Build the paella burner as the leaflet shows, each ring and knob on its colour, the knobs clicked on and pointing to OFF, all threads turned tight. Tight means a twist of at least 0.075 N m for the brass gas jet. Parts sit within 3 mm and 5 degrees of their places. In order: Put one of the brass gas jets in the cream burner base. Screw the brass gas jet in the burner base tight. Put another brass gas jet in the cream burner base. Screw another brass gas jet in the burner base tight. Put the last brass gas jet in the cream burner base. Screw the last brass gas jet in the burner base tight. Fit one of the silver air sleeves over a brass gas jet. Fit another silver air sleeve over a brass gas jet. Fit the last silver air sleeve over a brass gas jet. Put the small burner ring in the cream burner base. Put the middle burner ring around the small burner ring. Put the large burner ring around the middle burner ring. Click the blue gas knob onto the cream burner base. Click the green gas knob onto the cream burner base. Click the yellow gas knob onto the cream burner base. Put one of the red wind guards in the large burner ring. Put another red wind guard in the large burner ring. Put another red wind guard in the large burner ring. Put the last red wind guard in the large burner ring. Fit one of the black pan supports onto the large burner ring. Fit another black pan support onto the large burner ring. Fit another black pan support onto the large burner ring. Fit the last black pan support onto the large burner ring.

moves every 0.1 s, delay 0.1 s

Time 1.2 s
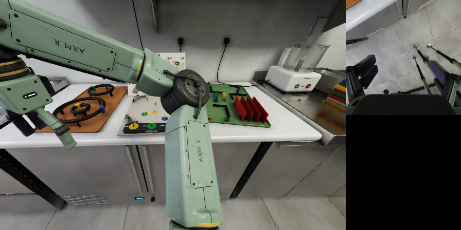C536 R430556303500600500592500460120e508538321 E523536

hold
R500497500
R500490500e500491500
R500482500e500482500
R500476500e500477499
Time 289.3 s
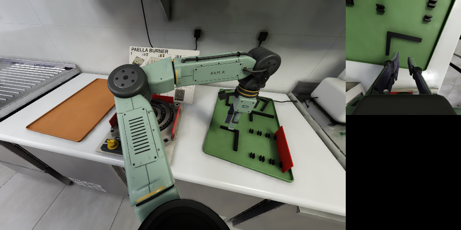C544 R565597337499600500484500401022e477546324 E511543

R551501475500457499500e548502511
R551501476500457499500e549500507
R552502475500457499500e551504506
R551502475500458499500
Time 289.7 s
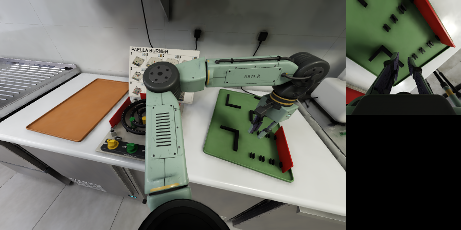C544 R587597326499600500545500411022e498547329 E511543

R545503478500462499500e545503499
R539502481500467499500e540506498
R528502487500476499500e528505498
R517501492501485499500
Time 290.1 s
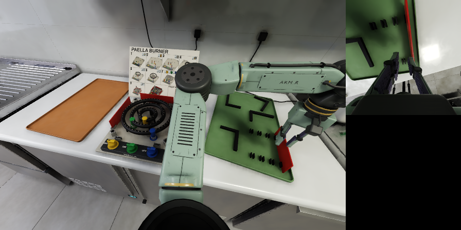C544 R606598317499600499586500448022e518548329 E511543

R507500496
hold
hold
hold
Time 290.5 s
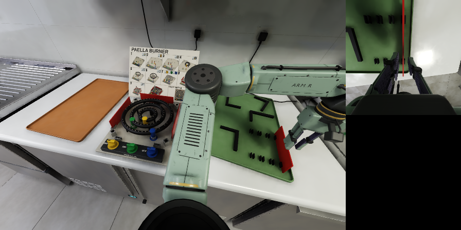C544 R611599314500600500592500460022e522548328 E511543

hold
hold
hold
R500505500500499500500
R500510500
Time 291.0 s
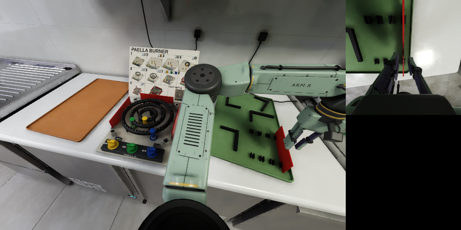C544 R611599314500600500592500460022e522548328 E511543

R500514500
R499516500
R500512500
R500506500
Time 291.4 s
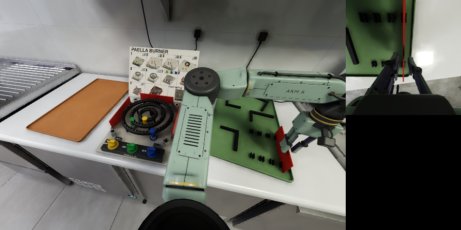C544 R610605314500600500592500461022e522551329 E511543

R500503500
hold
hold
R500500500499500500478
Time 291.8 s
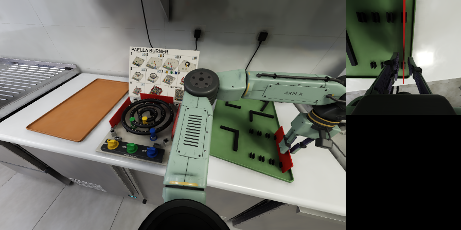C544 R611606314500600500592500461022e522552329 E511543

hold
hold
hold
hold
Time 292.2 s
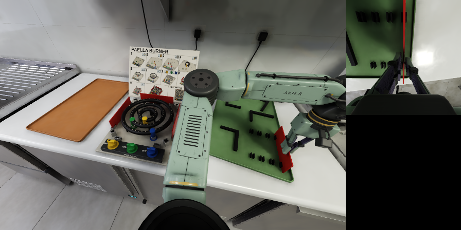C544 R611606314500600499592500461005e521552329 E511543

hold
hold
hold
hold
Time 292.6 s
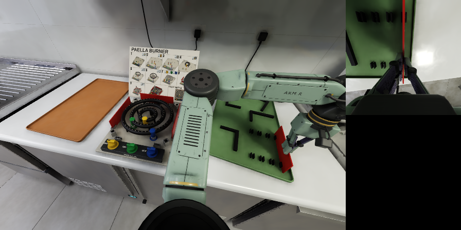C544 R611606314500600499592500461003e521552329 E511543

hold
R500495499
R499488500
R497476500501499500500e497486495
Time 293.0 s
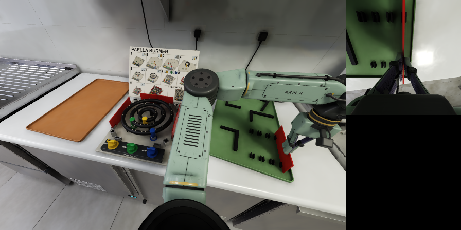C544 R610605314500600499592500461003e521552329 E511543

R492467501501497500500e492481494
R480462502500492500500e481480495
R467465503499488499500e467481496
R455474504499484499500e456496502
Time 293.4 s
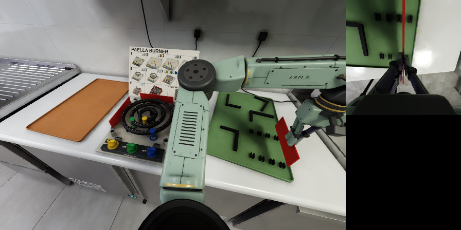C544 R604591315501600500595499468003e517545327 E511543

R446484505500481499500e449506504
R442493506500479499500e441505499
R441497505499479499500e439501492
R441500504499479499500e438501487
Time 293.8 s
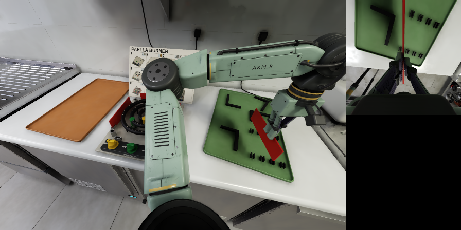C544 R582584317504600500600496496003e495544328 E511543

R440500505499479499500e438503483
R440501506500479499500e439504478
R439500505500478499500
R441500504500479500500
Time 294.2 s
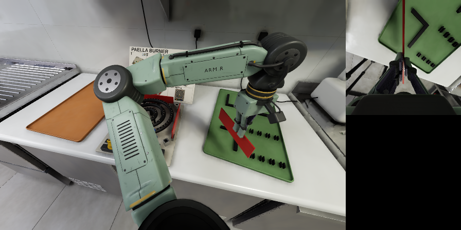C544 R556585320506600502596493527003e468546321 E511543

R442500505500479500500e446503461
R441501506500479499500e448502454
R441500505501479499500
R441500505501479499500
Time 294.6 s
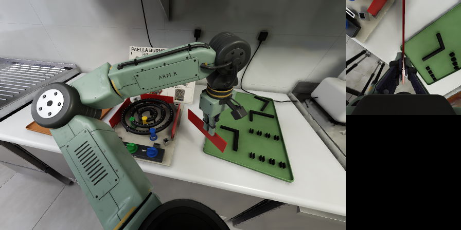C544 R531584322508600504583491555003e444548305 E511543

R440500506501478500500
R441500506501479500500e468508449
R442500505501479500500e473503446
R442500505501479500500e479495441
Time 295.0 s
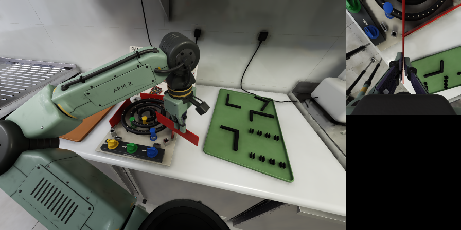C544 R506584325507599508561489578003e427553284 E511543

R442501505501479500500e485494443
R442506505502480500500e487504449
R448512505502482500500e490512461
R458519505501485500500
